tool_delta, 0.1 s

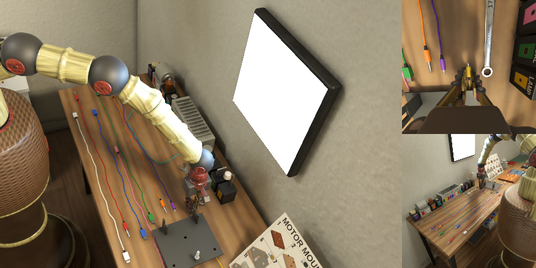R 122 1271 792, 0 100 0, 91 0 43, 10. Base. Camera 1290, 9 73 67, 99 -12 0

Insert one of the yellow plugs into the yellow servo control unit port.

R508499498500500500490 B500500500
